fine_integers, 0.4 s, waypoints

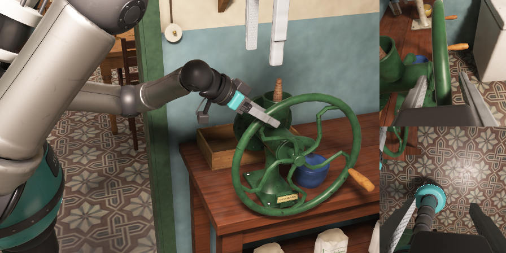R 441 -108 584, 0 0 -100, 0 -100 0, 80. L 576 116 339, 81 3 -59, 1 -100 -3, 46. Camera 195 -621 743, 21 86 -46, 97 -25 -3
44126,-10772,58372,-31405,-9,0,8000,57578,11550,33938,-27738,-4,-14128,4594

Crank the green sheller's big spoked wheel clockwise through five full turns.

44133,-10787,58379,-31409,-10,-22,8000,52032,11565,26934,-26932,-331,-15350,3594
